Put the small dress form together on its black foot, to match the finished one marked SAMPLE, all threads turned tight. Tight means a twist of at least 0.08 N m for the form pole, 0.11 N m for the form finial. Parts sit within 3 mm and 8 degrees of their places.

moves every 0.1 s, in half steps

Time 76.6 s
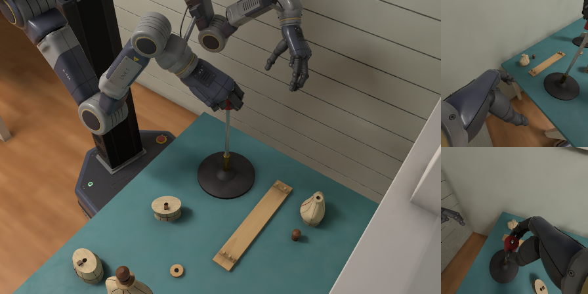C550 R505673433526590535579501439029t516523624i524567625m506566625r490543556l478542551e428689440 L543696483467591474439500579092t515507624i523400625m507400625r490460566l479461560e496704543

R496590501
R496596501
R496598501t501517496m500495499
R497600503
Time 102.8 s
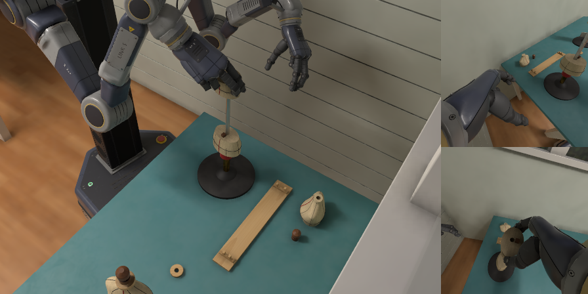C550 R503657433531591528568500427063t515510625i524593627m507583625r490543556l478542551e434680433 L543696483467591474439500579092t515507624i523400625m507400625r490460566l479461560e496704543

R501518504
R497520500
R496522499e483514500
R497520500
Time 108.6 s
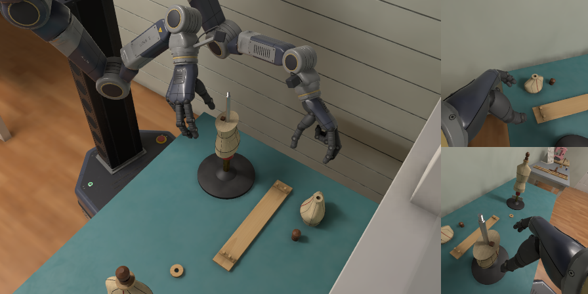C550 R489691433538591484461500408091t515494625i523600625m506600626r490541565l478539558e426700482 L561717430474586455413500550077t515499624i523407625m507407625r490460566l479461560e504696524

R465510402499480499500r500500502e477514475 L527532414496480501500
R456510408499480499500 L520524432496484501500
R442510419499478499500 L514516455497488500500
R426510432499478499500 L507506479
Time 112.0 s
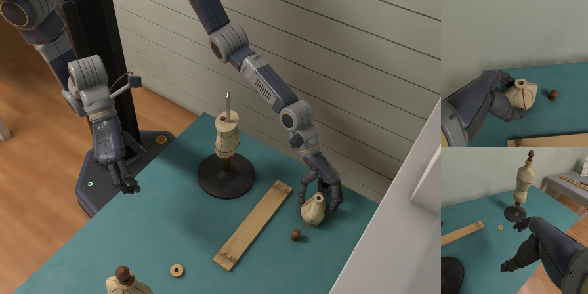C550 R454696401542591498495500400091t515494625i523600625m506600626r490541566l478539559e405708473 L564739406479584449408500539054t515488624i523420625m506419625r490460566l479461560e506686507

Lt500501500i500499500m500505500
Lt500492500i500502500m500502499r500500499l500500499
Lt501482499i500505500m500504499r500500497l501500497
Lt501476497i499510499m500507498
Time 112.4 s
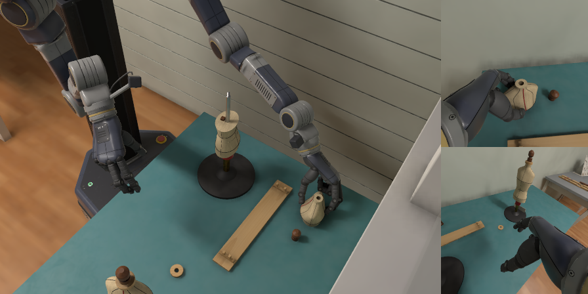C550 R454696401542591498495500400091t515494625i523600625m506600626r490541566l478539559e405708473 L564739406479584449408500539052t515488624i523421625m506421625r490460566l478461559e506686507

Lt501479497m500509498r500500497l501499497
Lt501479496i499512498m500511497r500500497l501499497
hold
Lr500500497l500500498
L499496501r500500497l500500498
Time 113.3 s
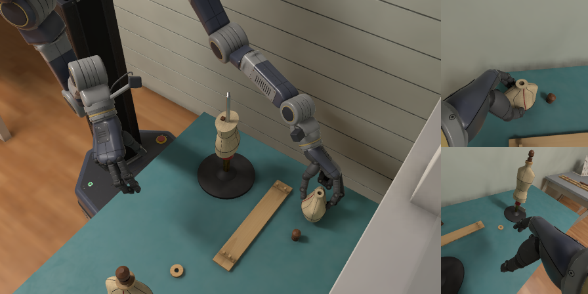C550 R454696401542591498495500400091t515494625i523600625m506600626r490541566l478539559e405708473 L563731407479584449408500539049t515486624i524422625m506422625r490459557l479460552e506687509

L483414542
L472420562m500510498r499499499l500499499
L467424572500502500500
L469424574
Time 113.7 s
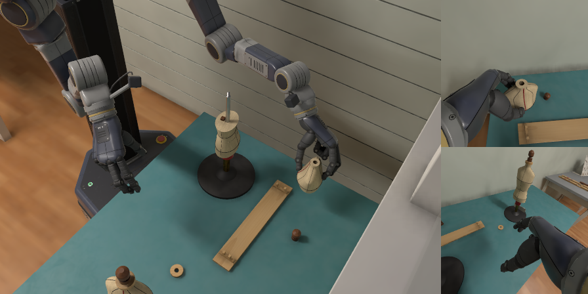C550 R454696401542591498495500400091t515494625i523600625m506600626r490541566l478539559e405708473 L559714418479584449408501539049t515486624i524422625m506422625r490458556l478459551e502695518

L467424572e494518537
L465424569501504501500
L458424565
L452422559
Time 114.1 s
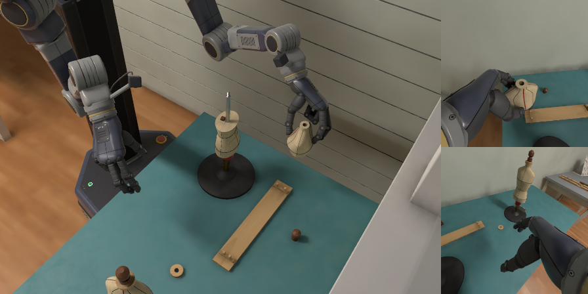C550 R454696401542591498495500400091t515494625i523600625m506600626r490541566l478539559e405708473 L551698433479584449408501540049t515486624i524422625m506422625r490458556l478458551e500698525

L446422554
L441420548500504500500
L436422541
L431422535
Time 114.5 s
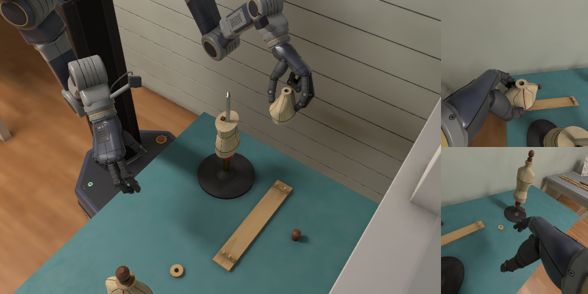C550 R454696401542591498495500400091t515494625i523600625m506600626r490541566l478539559e405708473 L539681444479584449409501541049t515486624i524422625m506422625r490458556l478458551e500699525

L428424530500504503500
L425424527
L425424527
L426426525e535458459
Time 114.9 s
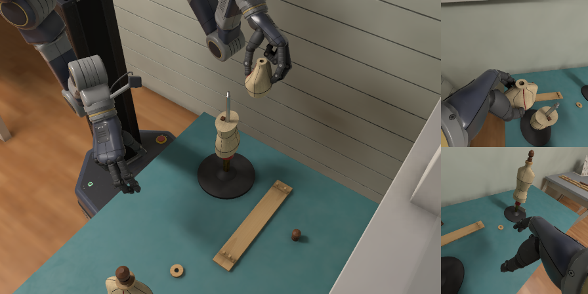C550 R454696401542591498495500400091t515494625i523600625m506600626r490541566l478539559e405708473 L523665450478583449409501542049t515486624i524422625m506422625r490458556l478458551e505694519

L441438520500504500500e551452477
L459456513e575444516
L480478508501502501500e561458527
L494494506e525482514
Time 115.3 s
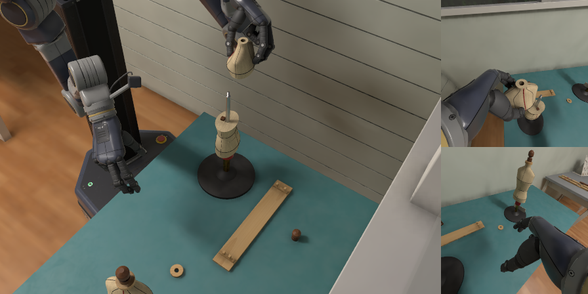C550 R454696401542591498495500400091t515494625i523600625m506600626r490541566l478539559e405708473 L514655454477583450410501543049t515486624i524422625m506422625r490458556l478458551e517684519

hold
L497498500
hold
hold
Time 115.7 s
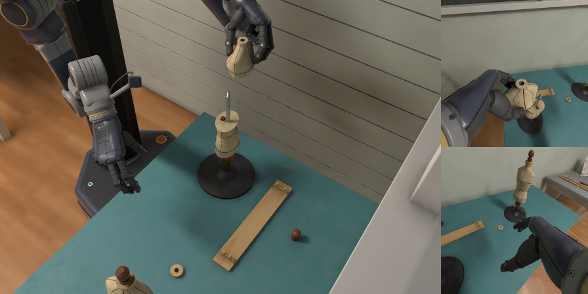C550 R454696401542591498495500400091t515494625i523600625m506600626r490541566l478539559e405708473 L514655454476583450410500543049t515486624i524422625m506422625r490458556l478458551e518683519

hold
L489500483
L479504462
L472506446499500501500
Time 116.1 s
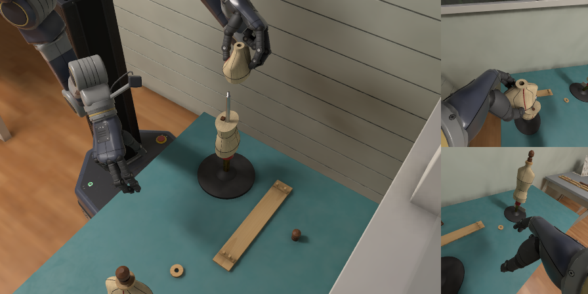C550 R454696401542591498495500400091t515494625i523600625m506600626r490541566l478539559e405708473 L511656448476583450410500543049t515486624i524422625m506422625r490458556l478458551e517683517

L470504445
L475504452
L479504462499500501500
L486512480
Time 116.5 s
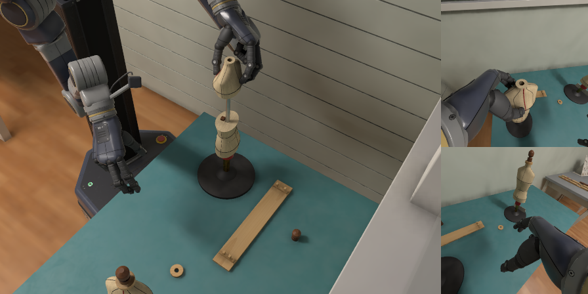C550 R454696401542591498495500400091t515494625i523600625m506600626r490541566l478539559e405708473 L506658438475583450410499543049t515486624i524422625m506422625r490458556l478458551e514682511

L496518496
L500520503
L500520503e497512517
L499520501
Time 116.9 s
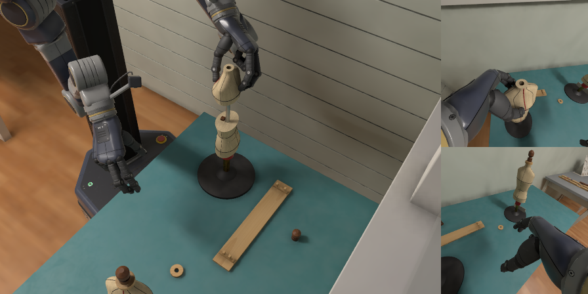C550 R454696401542591498495500400091t515494625i523600625m506600626r490541566l478539559e405708473 L506662438475583450410499543049t515486624i524422625m506422625r490458556l478458551e513685514

L497518503
L497510503
hold
L499500501
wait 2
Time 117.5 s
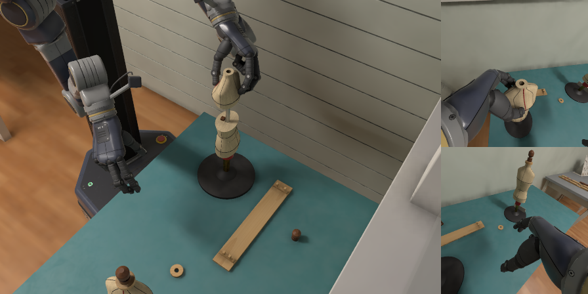C550 R454696401542591498495500400091t515494625i523600625m506600626r490541566l478539559e405708473 L506665438475583450410499543049t515486624i524422625m506422625r490458556l478458551e512687515

hold
L499524501
L499550501
L500566503
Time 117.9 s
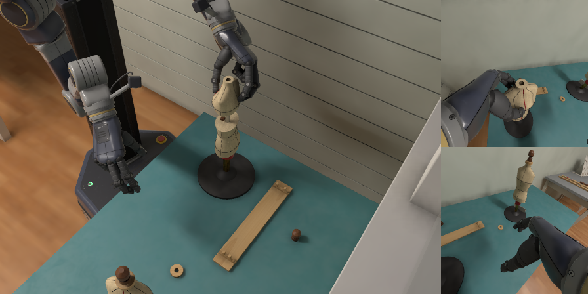C550 R454696401542591498495500400091t515494625i523600625m506600626r490541566l478539559e405708473 L506670438475583450410499543049t515486624i524422625m506422625r490458556l478458551e509691519

L500568503
L497552503
L499530501
L499518501
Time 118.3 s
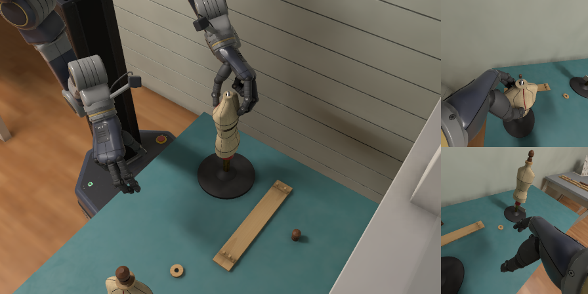C550 R454696401542591498495500400091t515494625i523600625m506600626r490541566l478539559e405708473 L506682438475583450410499543049t515486624i524422625m506422625r490458556l478458551e502698527

L499514501
L499508501
L499502501
Lt500479496m501509498r500499499
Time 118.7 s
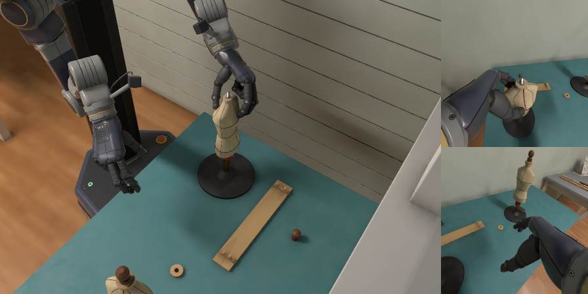C550 R454696401542591498495500400091t515494625i523600625m506600626r490541566l478539559e405708473 L506684438475583449410499543049t515486624i524422625m506422625r490458556l478458551e500700528

hold
hold
L500500500500506500500e510496504
L501498501501514499500
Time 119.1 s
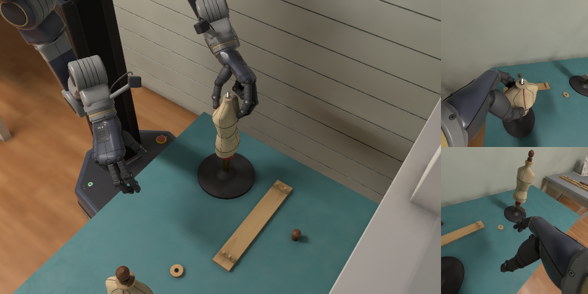C550 R454696401542591498495500400091t515494625i523600625m506600626r490541566l478539559e405708473 L506684438473583451411499546050t515486624i524422625m507421625r490457556l478458551e501699528

L503498500501524499500
L504498499500528500500
L504498499499526501500
L503498500499518499500
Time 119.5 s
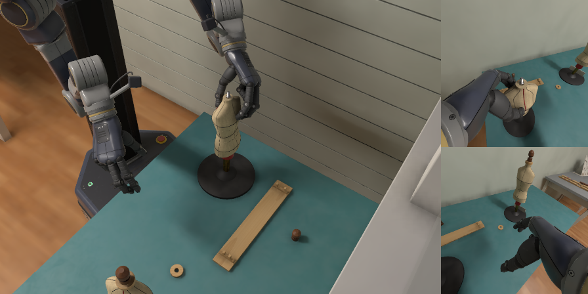C550 R454696401542591498495500400091t515494625i523600625m506600626r490541566l478539559e405708473 L507684437464583457422499562049t515486624i524422625m507421625r490457556l478458551e504698530

L499498501499504499500
L497498503500492500500
L496498504500486500500
L494498503499486499500
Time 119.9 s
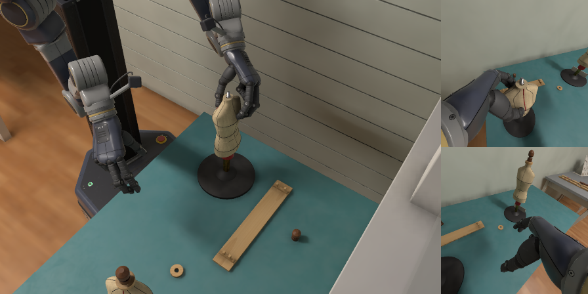C550 R454696401542591498495500400091t515494625i523600625m506600626r490541566l478539559e405708473 L507683438467583455418499557049t514486624i524422625m507421625r490457556l478458551e503699530

hold
hold
Lt502479496
hold
L499500501500500500500t502484498i499509499m499507499
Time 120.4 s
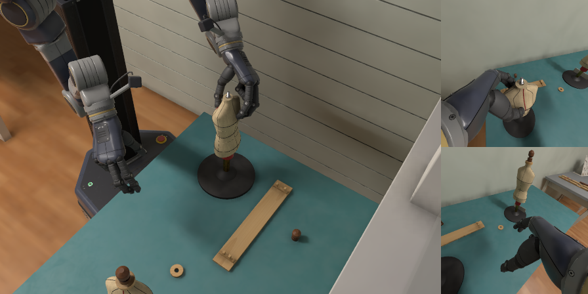C550 R454696401542591498495500400091t515494625i523600625m506600626r490541566l478539559e405708473 L507683438468583454417499556049t515486624i524422625m507421625r490457556l478458551e502699530

L499498501t500495500i499503500m500502500
Lt500501500i500499500m500499500
Lt500502500i500498500m501498500
L499498501t500503500i500497500m500497500
Lt500504500i500496500m500496500
L501498504t500510500i500489500m500490500r500500503l500501504
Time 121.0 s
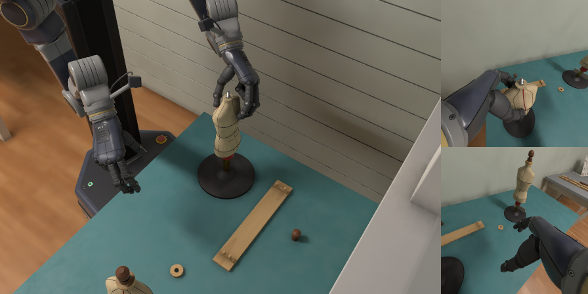C550 R454696401542591498495500400091t515494625i523600625m506600626r490541566l478539559e405708473 L507683438468583454417499556056t515489624i524419625m507418625r490457556l478458551e503699530

L508496517t500508500m500491500r500501503l500501503
L518490533r500502507l501502506
L531480551m499498500r500501503l500501503
L542466565l500500503
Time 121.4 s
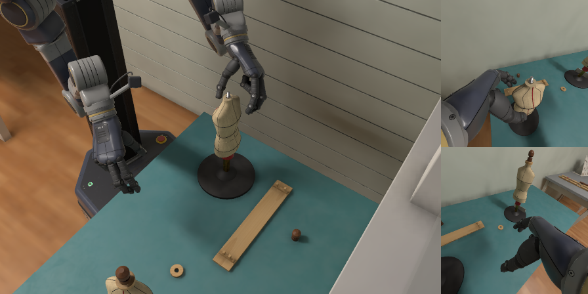C550 R454696401542591498495500400091t515494625i523600625m506600626r490541566l478539559e405708473 L511681444468583454417499556074t515498624i524409625m507409625r490459562l478460556e503699533

L541444566501500499500r500500502l500500502e541476513
L535426558504500499500
L535434558510500493500
L537458562514500489500r500500502l501500501
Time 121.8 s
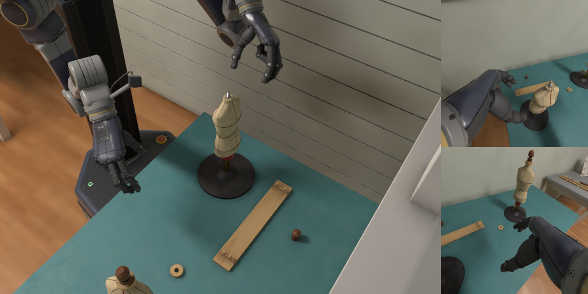C550 R454696401542591498495500400091t515494625i523600625m506600626r490541566l478539559e405708473 L520668458471585456417500555074t515498624i524409625m506409625r490459563l478460558e513692534

L530490555516500490500r500500502
L520514540514502492500
L510516518508502494500r500501501
L503506506503500497500
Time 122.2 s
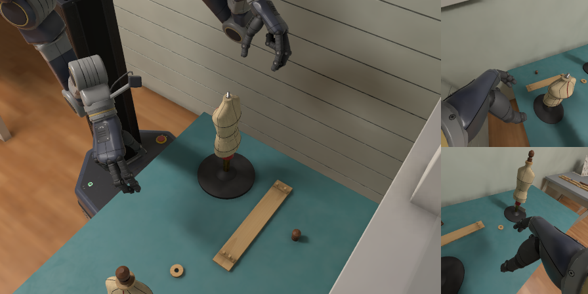C550 R454696401542591498495500400091t515494625i523600625m506600626r490541566l478539559e405708473 L526669467476590465417500556074t515498624i524409625m506409625r490459565l479460559e516691537

hold
hold
hold
R499490501e500490503 L499488501e503488503
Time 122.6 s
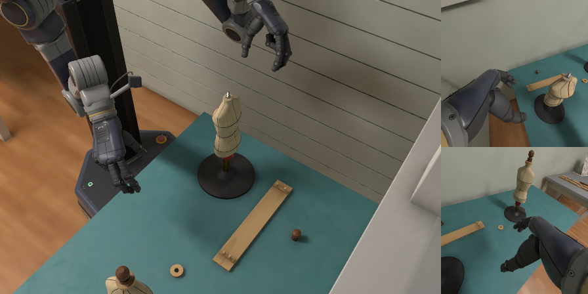C550 R454696401542591498495500400091t515494625i523600625m506600626r490541566l478539559e405708473 L526669467476591465417500556074t515498624i524409625m506409625r490460566l479460559e516691537

R499472501e500472503 L497472500e503470503
R499456501e503460500 L497458500e501458501
R497450500e507456499 L497452503e503454497
R497452500e507456499 L497450503e504454496
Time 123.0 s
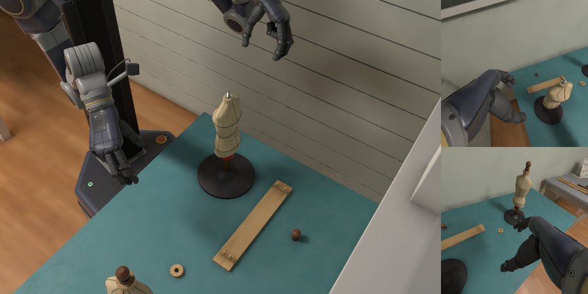C550 R454688401542591498495500400091t515494625i523600625m506600626r490541566l478539559e406700473 L526661467476591465417500556074t515498624i524409625m506409625r490460566l479460559e516683537

R499460501e499458501 L497458500e500458500
R499472501e489466503 L499472501e493470504
Re492484503 L499488501
hold
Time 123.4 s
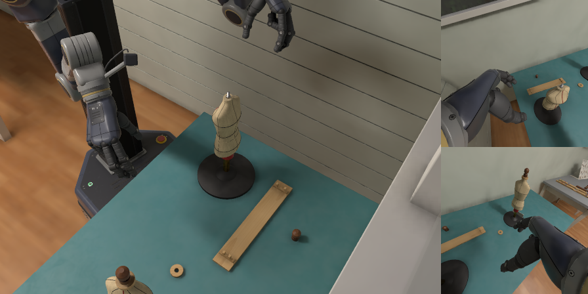C550 R454682401542591498495500400091t515494625i523600625m506600626r490541566l478539559e405693473 L526655467476591465417500556074t515498624i524409625m506409625r490460566l479460559e515676538

hold
hold
hold
B501499498
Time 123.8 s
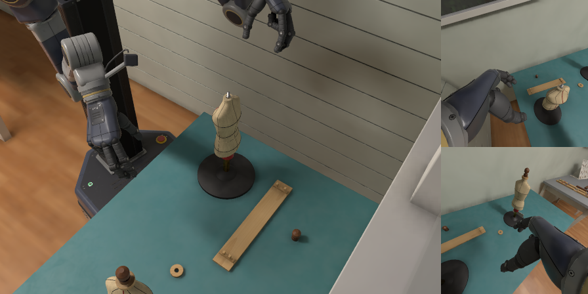C550 R454682401542591498495500400091t515494625i523600625m506600626r490541566l478539559e405694473 L526655466476591465417500556074t515498624i524409625m506409625r490460566l479460559e516676538

B506492486
B514481469
B521471454
B525467446
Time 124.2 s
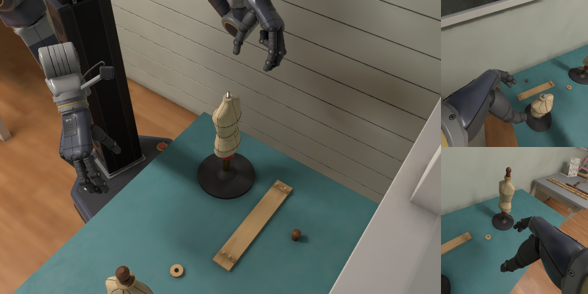C550 R439682387541591493485500401091t515494625i523600625m506600626r490541566l478539559e399694465 L517655445473590467423500564074t515498624i524409625m506409625r490460566l479460559e515676520

B524468448
B519474459
B511485476
hold
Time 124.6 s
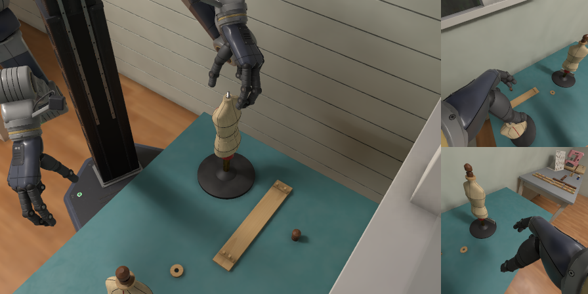C550 R420683372541591490475501403091t515494625i523600625m506600626r490541566l478539559e389694454 L504655421470591471431500572074t515498624i524409625m506409625r490460566l479460559e511676494

hold
hold
R501502496500500500500
hold
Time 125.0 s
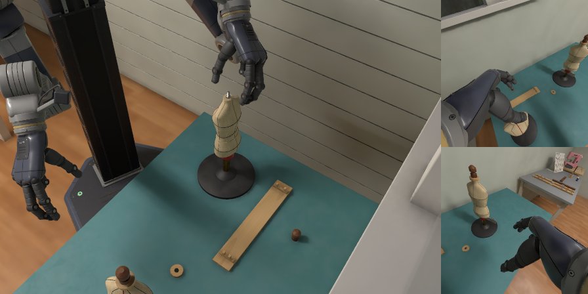C550 R422682374541591489475500403091t515494625i523600625m506600626r490541566l478539559e389694455 L506655423469590470430500572074t515498624i524409625m506409625r490460566l479460559e511676495

hold
hold
hold
R499498504
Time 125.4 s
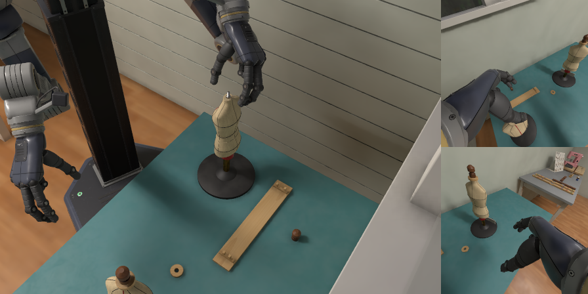C550 R422682373541591489475500403091t515494625i523600625m506600626r490541566l478539559e389694454 L506655423470591470430500572074t515498624i524409625m506409625r490460566l479460559e511676494

hold
Rt500499500m500499500
Rt500498500i498502500m499486499
Rt500496499i495504499m499458483
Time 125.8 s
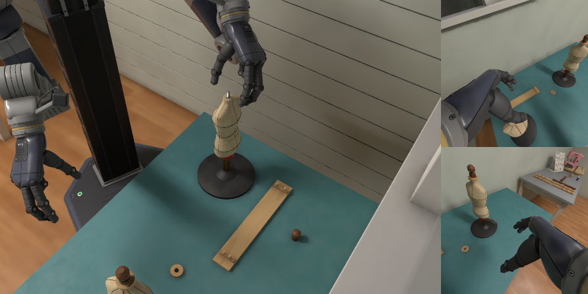C550 R422682373541591489475500403089t515493624i522601625m506591625r490541566l478539559e389694454 L506655423470591470430500572074t515498624i524409625m506409625r490460566l479460559e511676494

Rt500495499i493505499m500448460
Ri494503499m501463454
Rm501485467
hold
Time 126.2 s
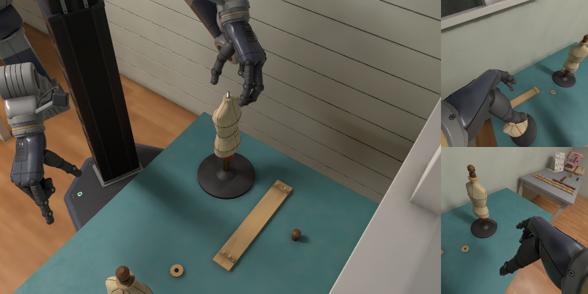C550 R422682373541591489475500403072t515489623i516605624m506544577r490541566l478539559e389694454 L506655423470591470430500572074t515498624i524409625m506409625r490460566l479460559e511676494

Rt500499500m500499495
hold
R506506499499496502500t500513501i500492501 L507510500501504498500t500492500i500508500m500508500
R520520494498488506500t500512501i500489501 L525528495503508495500t500488500i500512500m500512500
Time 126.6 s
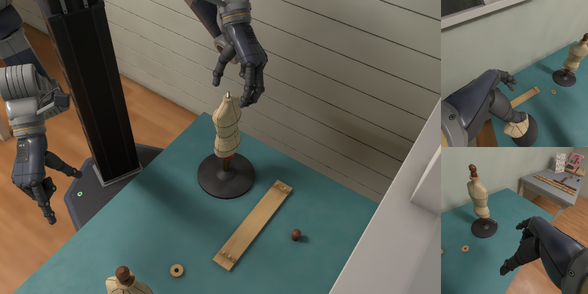C550 R423683373540591490477499403064t515493624i515600625m506543574r490541566l478539559e389694454 L507656423470591472432500573066t515494625i524413625m506413626r490460566l479460559e510677495

R537536491499478509500t500514501i500488501 L544548491504514493500t500489500i500512500m500512500
R549548487497470512500i499487491 L561564487507518490500t500490500i500512500m500512500
R556556484494468513500t500503497i500487486 L570574484508522488500t500491500i500505500m500505500
R556556484494466513500t500506493i501488483 L573576483508522488500t500498500i500505500m500505500
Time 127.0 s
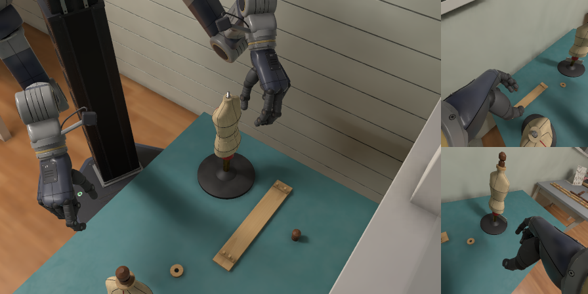C550 R433693370534594495496496400045t515504624i515583618m506543574r490541566l478539559e388694455 L519669420472594480442500581043t515483625i524425626m506425626r490460566l479460559e507680501

R556556484496466514500t501511485i500497492 L570578481506522487500t500497500
R558556485496466514500t501510484i501498496 L566578476506522487500
R558556485494466513500t500504495i500499499l501500500 L560578470507522486500t501491498i499505499m500505498r500499499l500500499
R559556483494466513500t499502503i501493497m500500498r500500498l501500499 L554578461505524484500t500498500i500502500m500501500r500500501l500500501e516486494
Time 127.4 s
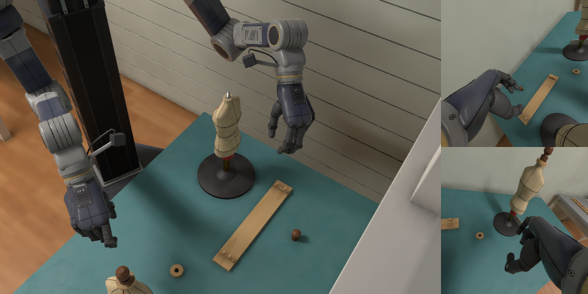C550 R447707366522597500526494404031t516515611i516578608m506543574r490541566l479539559e391693452 L536689414479597491458500591032t515477624i523429625m506430625r490460565l479460559e508680502

R559556483494466513500t500501498i500499500m500500501r500499500l501500500 L548580452504524483500i500499500m500499500r500500501
R558556485496466514500t500505496i500498500m500500499r500500499 L545578446503522485500
R556556484496466514500t500499495i499503501m500500501r500500501l500500501 L538576439503522485500i500499500
R558554485494466513500t500499498i500502500 L532576433503522485500
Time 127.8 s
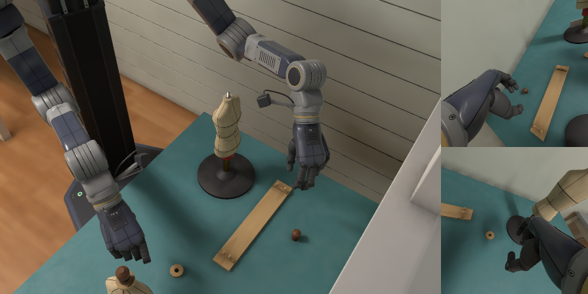C550 R458719363513599502548496412027t516518608i516575608m506543573r490540566l479539559e397691447 L545704403487599496473500596036t515479625i524428625m506428625r490460566l479460560e512676497

R558554485494466513500 L529576430503522485500
R558554485495466511500 L528574432501522484500
R549548487496470509500 L523564439500520486500
R537536491496478509500 L516546453500514488500
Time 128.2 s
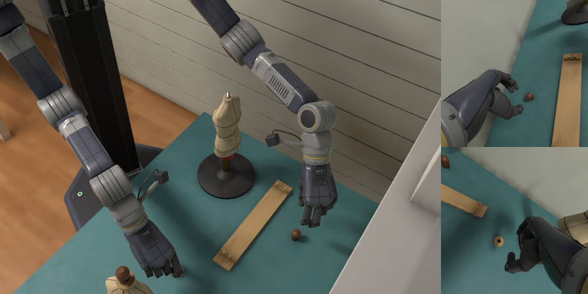C550 R471732360502600501570500428030t516516607i516577608m506543574r490540566l479539560e404686440 L552723388497600500491500600036t515479625i524428625m506428625r490460566l479460560e514668482

R520520494497486505500 L510526471500508493500
R508506498 L502508487
hold
hold
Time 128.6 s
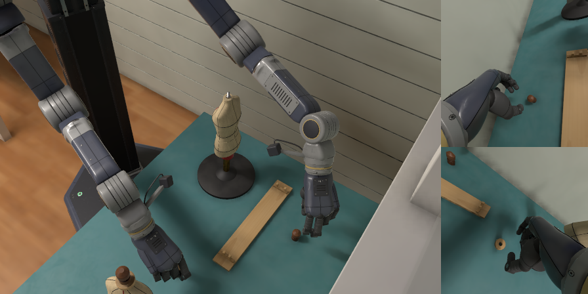C550 R473734359500600500573500431030t516516607i516577608m506543574r490540566l479539560e406685438 L553725385499600500493500600036t515479625i524428625m506428625r490460566l479460560e514664477

hold
hold
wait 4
L496496502
hold
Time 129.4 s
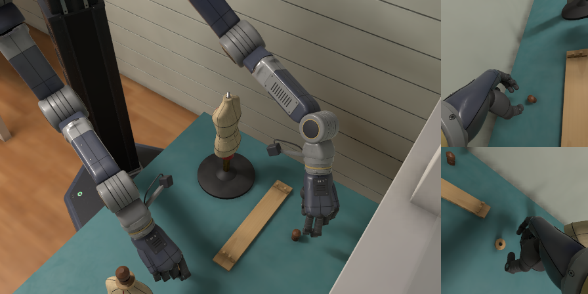C550 R473734359500600500573500431030t516516607i516577608m506543574r490540566l479539560e406685438 L553725385499600500493500600036t515479625i524428625m506428625r490460566l479460560e514664477

L496498502
hold
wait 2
R503522507
R508546513
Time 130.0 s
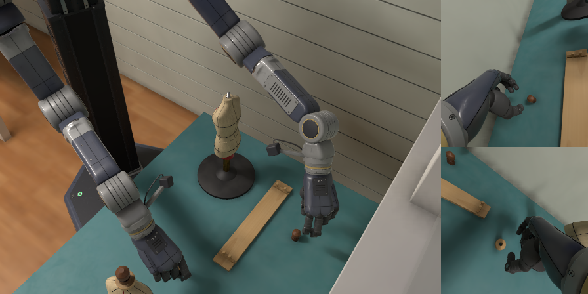C550 R473735359500600500573500431030t516516607i516577608m506543574r490540566l479539560e406685438 L553725385499600500493500600036t515479625i524428625m506428625r490460566l479460560e514664477

R509554515
R507550512
R503540507
R499524502
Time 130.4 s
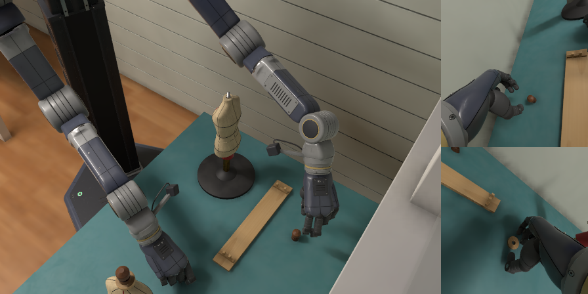C550 R475747362500600500573500431030t516516607i516577608m506543574r490540566l479539560e406685438 L553725385499600500493500600036t515479625i524428625m506428625r490460566l479460560e514664477

R497510501
hold
hold
hold
Rt500506499i500495500
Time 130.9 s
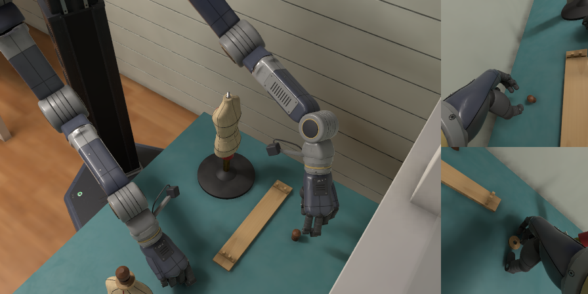C550 R475747361500600500573500431030t516516607i516577607m506543574r490540566l479539560e406685437 L553725385499600500493500600036t515479625i524428625m506428625r490460566l479460560e514664477

hold
hold
Rt501503500i501495500
hold
